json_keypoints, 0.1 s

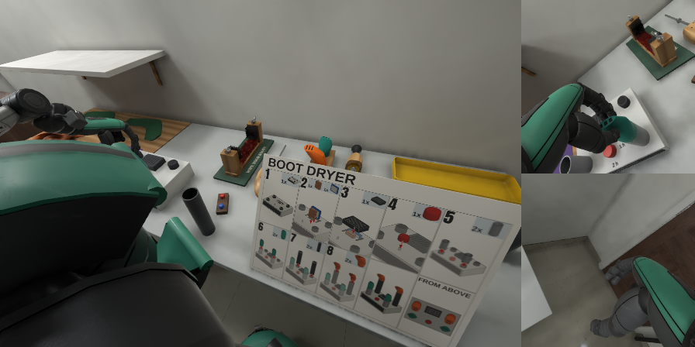R 437 -397 234, -1 1 -100, 82 -57 -1, 68, tips 15 5 124, 23 88 126, 6 88 125, -10 40 66, -21 39 60. L 144 680 215, 2 2 -100, -92 -39 -3, 15, tips 16 -31 124, 23 -61 126, 7 -62 125, -10 -43 56, -22 -41 51. Base. Head 46 38. Camera 117 62 534, 46 57 -68, 71 -69 -10
{"right": {"points": [438.0, -397.7, 354.1, 401.0, -371.5, 234.5, 473.4, -422.3, 233.8], "thumb": [14.6, 4.7, 124.3], "index": [23.2, 88.4, 125.8], "middle": [6.4, 87.9, 125.2], "ring": [-10.0, 40.2, 66.2], "little": [-21.0, 39.1, 60.0]}, "left": {"points": [141.6, 678.2, 335.3, 128.1, 673.3, 214.9, 160.3, 686.9, 215.8], "thumb": [15.8, -31.4, 124.5], "index": [23.4, -61.3, 125.6], "middle": [6.5, -61.6, 125.3], "ring": [-10.5, -42.8, 56.1], "little": [-21.9, -41.5, 51.0]}, "base": [0.0, 0.0, 0.000], "head": [0.803, 0.665]}

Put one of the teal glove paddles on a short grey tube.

{"right": {"points": [438.1, -397.3, 354.4, 401.1, -371.2, 234.8, 473.5, -422.0, 234.0], "thumb": [14.6, 5.0, 124.3], "index": [23.2, 88.6, 125.8], "ring": [-10.1, 40.2, 66.3], "little": [-20.7, 39.1, 60.1]}, "left": {"points": [141.8, 678.4, 336.3, 126.8, 672.8, 215.8, 161.5, 687.5, 216.7], "thumb": [15.9, -30.8, 124.2], "index": [23.4, -63.6, 125.7], "middle": [6.6, -63.8, 125.5], "ring": [-10.7, -43.1, 56.0], "little": [-21.3, -41.1, 51.9]}, "base": [0.0, 0.1, 0.000], "head": [0.802, 0.664]}
